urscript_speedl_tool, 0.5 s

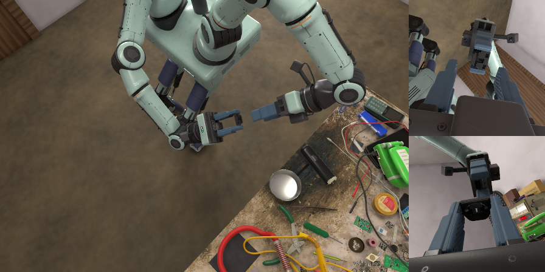R 64 751 358, 79 -62 -2, 19 26 -95, 36. L 131 708 350, -76 65 1, -62 -71 -33, 50. Camera 899, -3 92 38, 100 4 0

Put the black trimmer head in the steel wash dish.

speedl(in_tool([0.000, 0.000, 0.000, 0.00, 0.00, 0.00]), a=5) # right
rq_move(184) # right
speedl(in_tool([-0.004, 0.004, 0.092, -0.01, -0.01, 0.01]), a=5) # left
rq_move(118) # left
